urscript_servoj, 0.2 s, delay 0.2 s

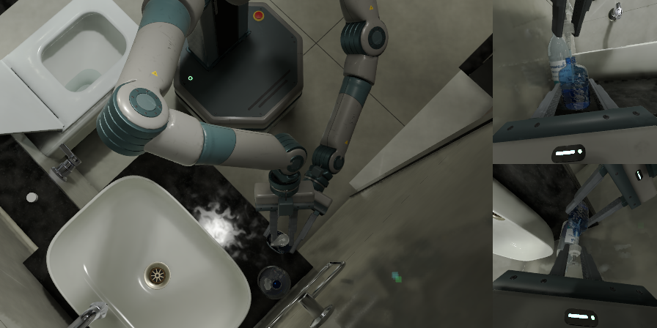R joints -40 136 22 120 -117 63 -63, 631 -465 1045, 49 -44 -75, 67 74 0, 28. L joints 57 -18 -85 46 12 15 -136, 634 -462 922, 24 -97 0, -97 -24 0, 69. Torso joints 701. Camera 589 -563 2257, -12 13 -98, 70 71 1
servoj([-0.6909, 2.3650, 0.3896, 2.0977, -2.0462, 1.0920, -1.1074]) # right
rq_move(198) # right
servoj([1.0026, -0.3128, -1.4810, 0.8003, 0.2147, 0.2616, -2.3803]) # left
rq_move(118) # left
set_torso([0.701])

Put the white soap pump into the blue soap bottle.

servoj([-0.7893, 2.3658, 0.3893, 2.0990, -2.1438, 1.0834, -1.0159]) # right
rq_move(214) # right
servoj([1.0039, -0.3125, -1.4835, 0.8002, 0.2152, 0.2613, -2.3778]) # left
rq_move(135) # left
